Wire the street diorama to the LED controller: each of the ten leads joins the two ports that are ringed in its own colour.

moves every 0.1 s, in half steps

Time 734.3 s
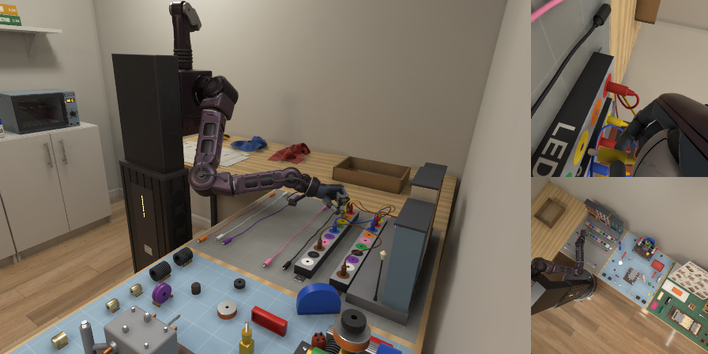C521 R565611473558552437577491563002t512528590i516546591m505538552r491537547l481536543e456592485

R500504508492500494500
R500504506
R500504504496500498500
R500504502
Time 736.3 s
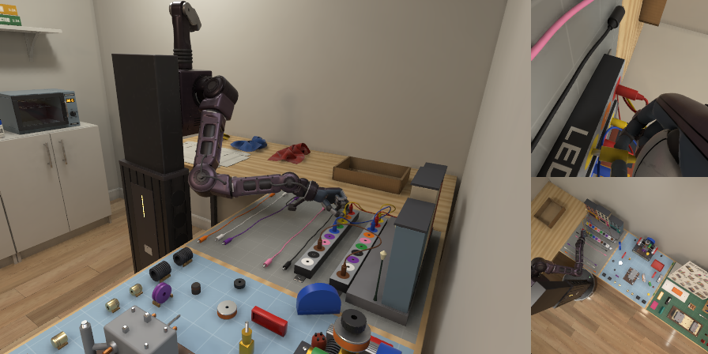C521 R565614473559547435577491563001t511529590i516547591m505538552r491537547l481536543e456594488

R496516498
R498516500
R496518498
R494520496
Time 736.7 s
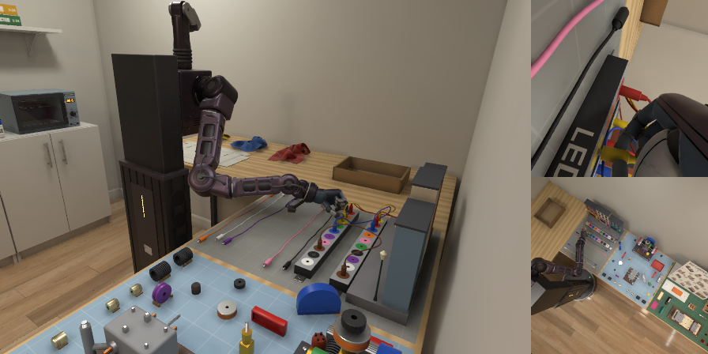C521 R565615473560546435577491563000t510530590i516547592m505538552r491537547l481536543e455594489

hold
R498512500500500502500
hold
hold
R498506502t504512494i502487493
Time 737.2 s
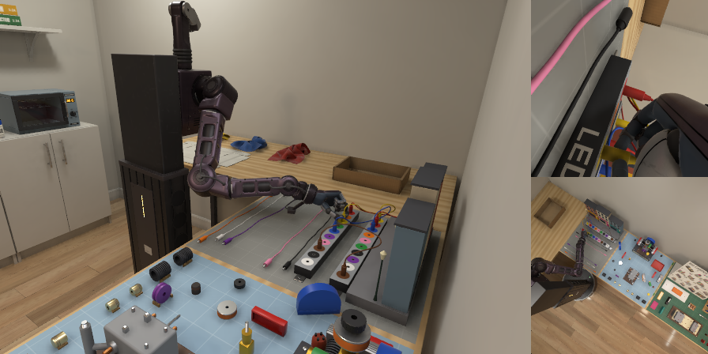C521 R565616473560547435577490564000t510530590i516547592m505538552r491537547l481536543e455594488

R498500502t501503499i500497499
R498496502t500498500i500501500
R494490504t500496500i500503500
R486478516500502500500t500494499i499507499m500500501r500500501
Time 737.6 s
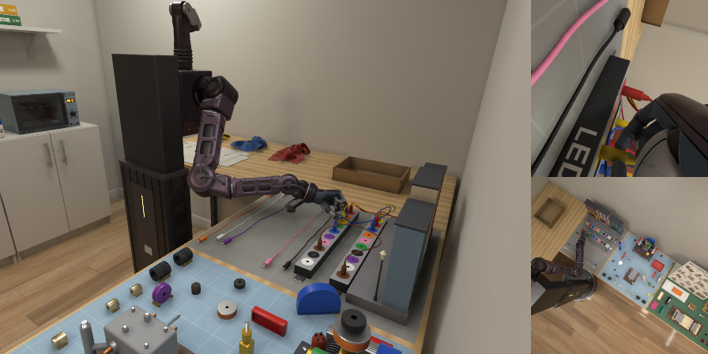C521 R565615473559547435577491563003t511528590i515549593m505538552r491537547l481536543e455594488

R475468531502504502500t502495500m500499505r500498503l500498502
R467454545506512504500t503499500r500497504l501498505
R462442549510518506500i500501500m500500505r500499503l500499503
R471450541508516506500t502501500m500500505r500500502l501499505
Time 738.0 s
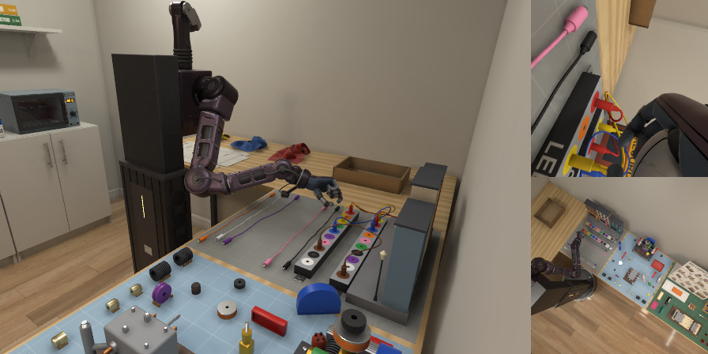C521 R559607479554551433581491559010t513524590i514555592m505537557r491534550l482534546e452598494

R479466527506512504500i500499500m500500505r500500502
R490484514
Rr500500502
hold
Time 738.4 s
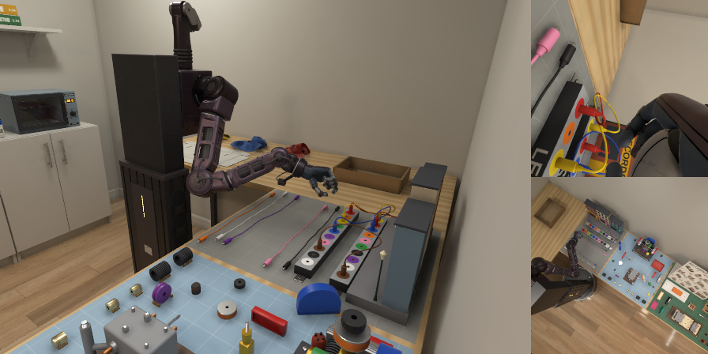C521 R555601484548555432585491552009t514524590i515554592m505537562r491534552l482533549e452599497

Rr500500502
B499501500
B495508500
Rr500500501 B488521500
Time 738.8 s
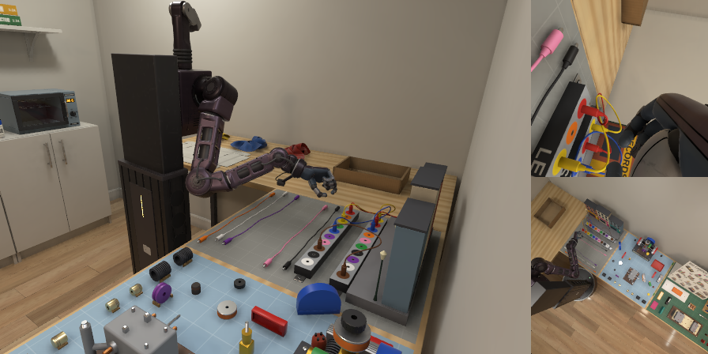C521 R553602484548555432585491552009t514524590i515554592m505537562r492534554l482533550e451599498

R494496502500500500500 B480534500
B476542499
B477541499
B481534499
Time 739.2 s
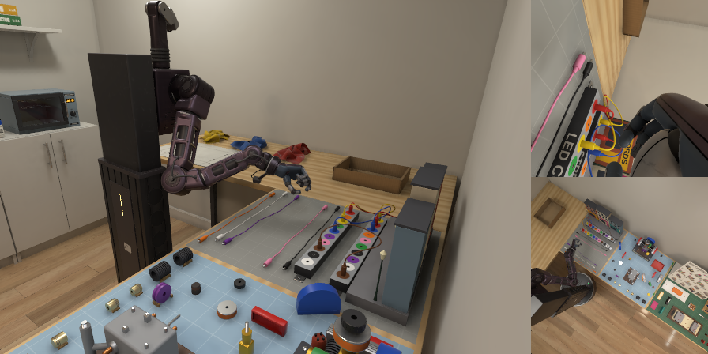C521 R532601487548555431585491552009t514524590i515554592m505537562r492534555l482533550e432599500

B489519500
hold
hold
hold
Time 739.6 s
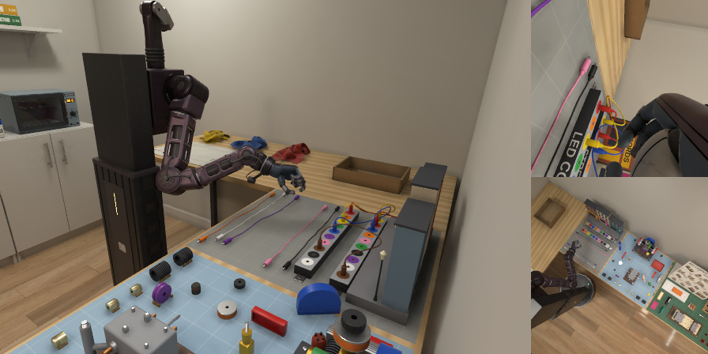C521 R530602487548555432585491552009t514524590i515554592m505537562r492534555l482533550e427599500

hold
hold
hold
hold
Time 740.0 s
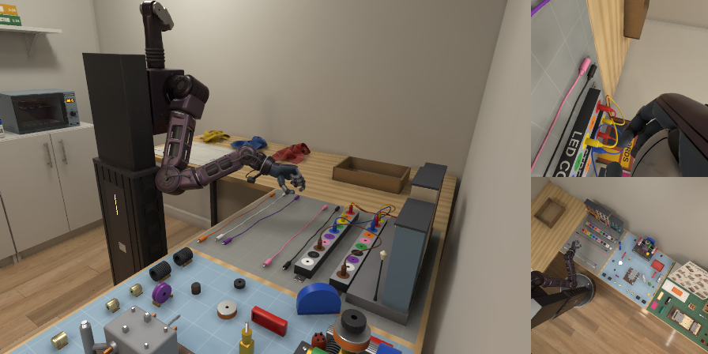C521 R529601487548555432585491552009t514524590i515554592m505537562r492534555l482533550e427599500

hold
hold
hold
Re504508514
Re511526546
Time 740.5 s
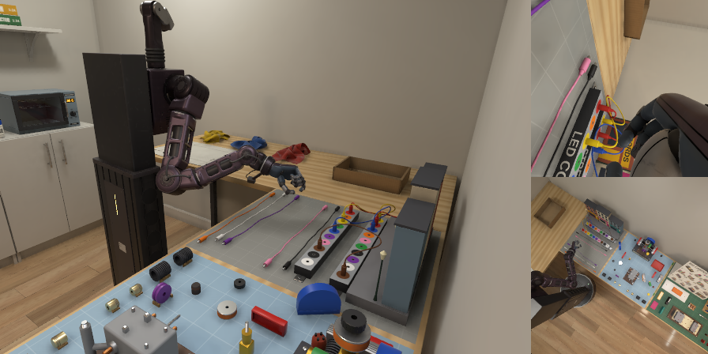C521 R530602487548555432585491552009t514524590i515554592m505537562r492534555l482533550e427600501

Re520536575
Re527536587
Re535532591
Re541526591
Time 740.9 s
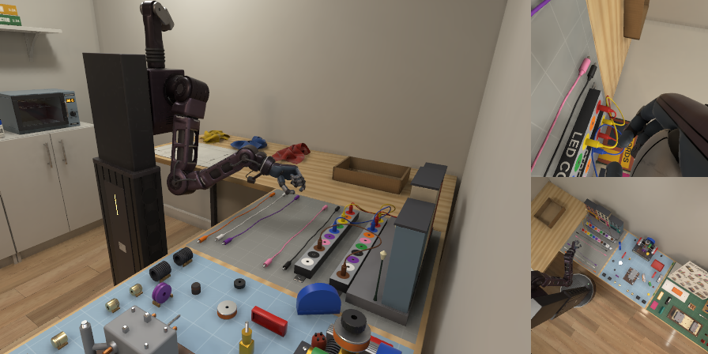C521 R530602487548555432585491552009t514524590i515554592m505537562r492534555l482533550e432607518

Re547518590
Re551510588
Re557502586
Re561494586
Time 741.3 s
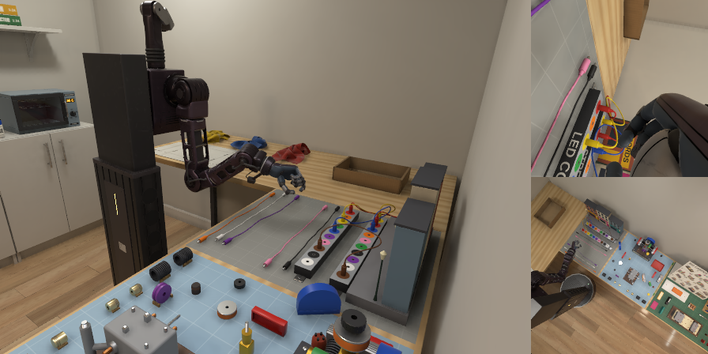C521 R530602487548555432585491552009t514524590i515554592m505537562r492534555l482533550e443610537

Re567486582
Re572480578
R492500498500504502500e556480560
R480500491500510502500e529486535
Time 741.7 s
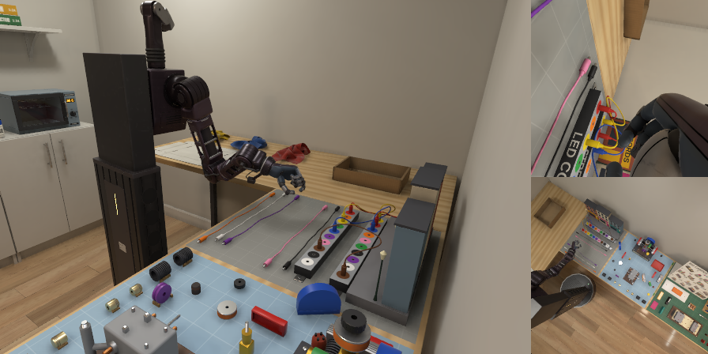C521 R529602487548555431585491552009t514524590i515554592m505537562r492534555l482533550e456606552

R463500481502520504500e515488530
R443500472504530504500e527482543
R431502468506536506500e533478545
R429504466508538506500e523482531
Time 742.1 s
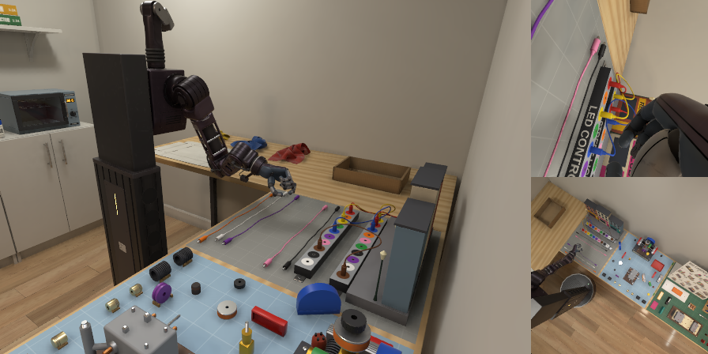C521 R518602481532558425594492534009t514524590i515554592m505537562r492534555l482533550e461603560

R427504462508540506500e515488516
R425504460508540506500e514492510
R427502462508540504500e518492505
R425502462508540504500e522492499
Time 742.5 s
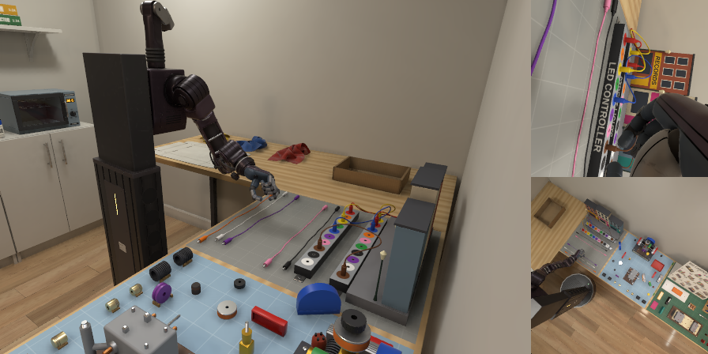C521 R502603473508564423600495506009t514524590i515554592m505537562r492534555l482533550e464601563

R425502462508540504500e524494493
R427502462508540504500e526494485
R427502462508540502500e529494479
R427504462508540502500e531494473
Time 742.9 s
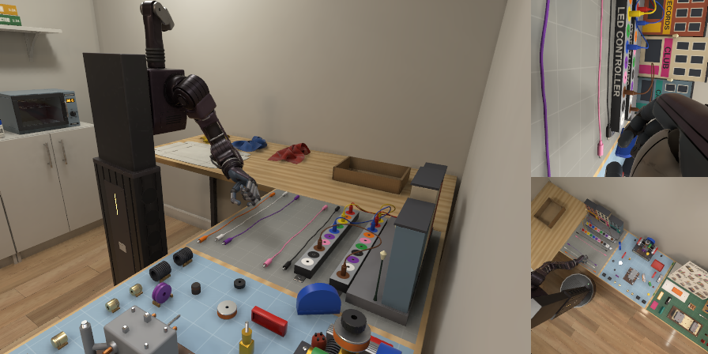C521 R485604465485568429597497477009t514524590i515554592m505537562r492534555l482533550e469600560

R425506460508538500500e529496465
R421510458508538500500
R425524460508532500500
R433544466506522500500
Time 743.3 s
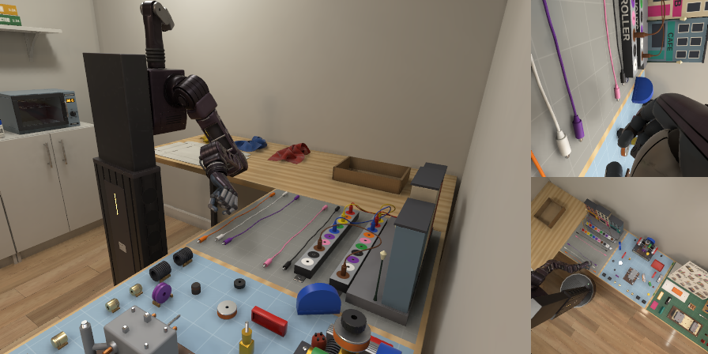C521 R469608456468573440588500452009t514524590i515554592m505537562r492534555l482533550e473600551

R447550474502512500500
R464542485
R480526493e488506500
R492510500
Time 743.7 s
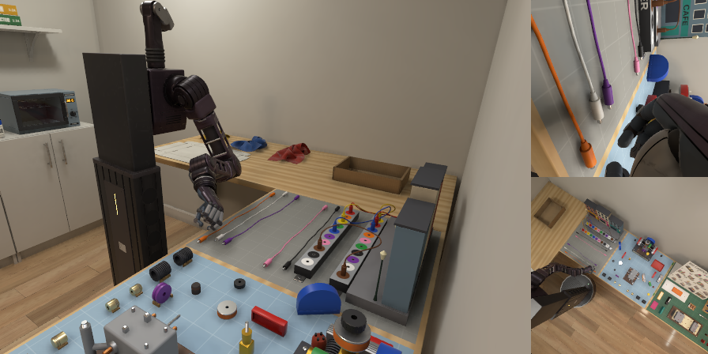C521 R460616452464573442585500448009t514524590i515554592m505537562r492534555l482533550e467603549

hold
hold
hold
R500506500
R498514498
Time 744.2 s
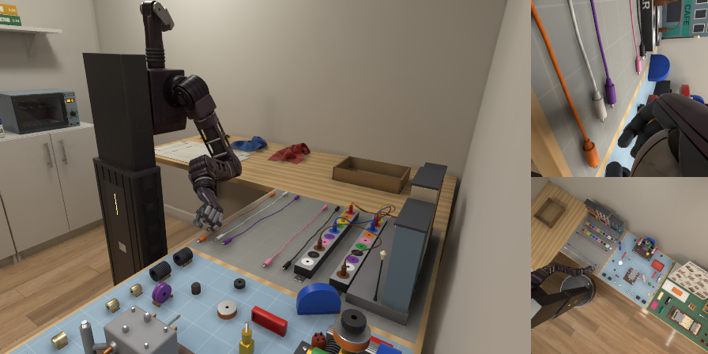C521 R460617452464573442585500448009t514524590i515554592m505537562r492534555l482533550e467603549

R496524496
R494532498500498500500
R492530502
R492522506
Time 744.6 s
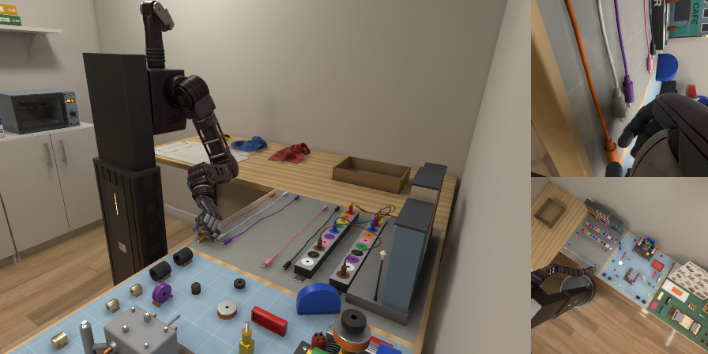C521 R459623451465573442586500448009t514524590i515554592m505537562r492534555l482533550e464604550

R492514506
R494508504
hold
hold
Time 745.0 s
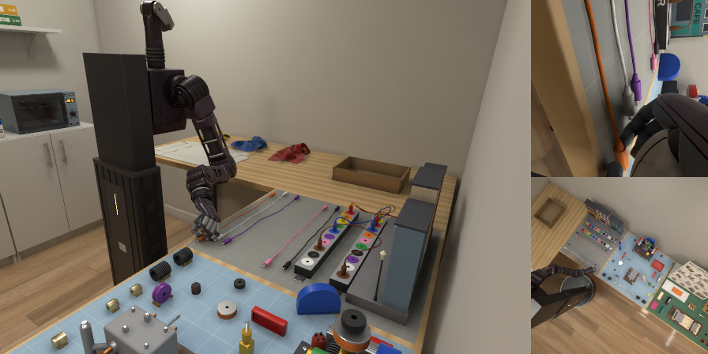C521 R458625452465573441586499448009t514525590i514555591m505537562r492534555l482533550e463604551

Rt500501501
Rt501504499i501496498m500500499r500500499l500500499
Rt501507498i501493497m500500497r500500498l500500498
Rt502508497i502491497
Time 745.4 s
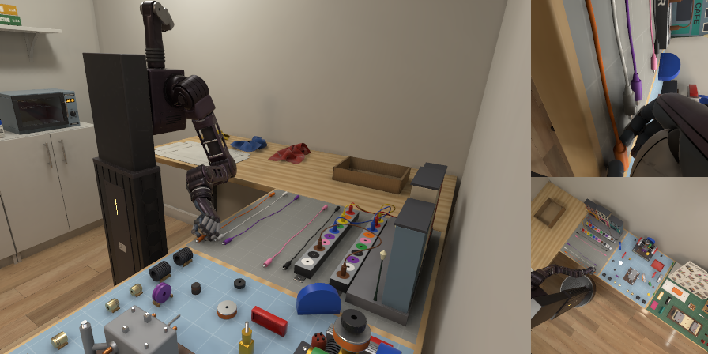C521 R458625452465573441586500448007t514526590i515554590m505537562r492534555l482533549e463604551

Ri501494498m500500497r500500498l501500498
Rt501506498i501494498m500500497r500500498l501501498
Rr500500498
Rt501507498i501493498m500500497r500500498l500500498
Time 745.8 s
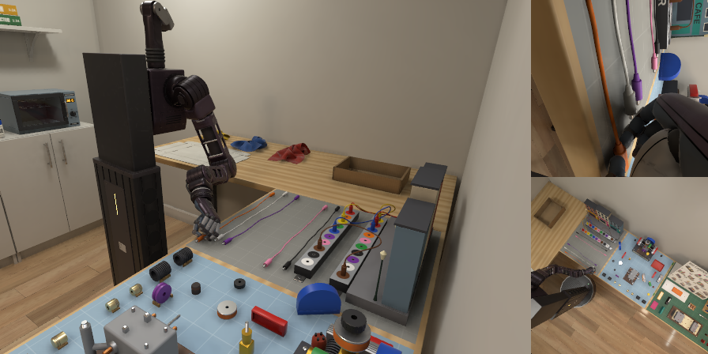C521 R458625452465573442586500448002t514530589i515551590m505537557r492534552l483534547e462604551

R498500502t501507497i501492497r500500498l500500498
Rm500500498r500500498
R498498502t502508497i502491497m500500498r500500498l500500498
R498492502
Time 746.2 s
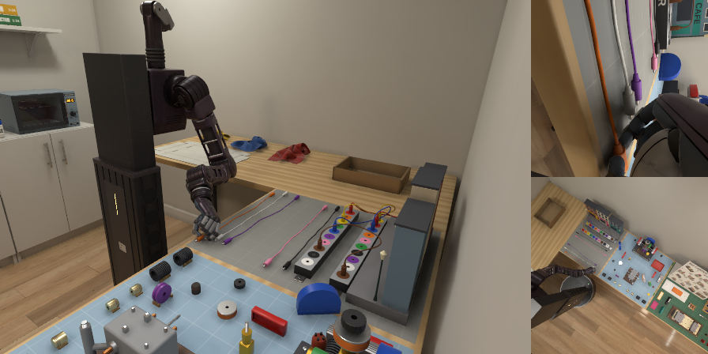C521 R458625452465573442586500448002t515530590i516550591m505537554r492534549l482533544e462604551

R498488502t501507497i501493497m500501498r500501498l500501499
R500482502t500504498i500496498l500501499
R500476502t500503498i500497498e512496492
R500478502r500501499l500501500
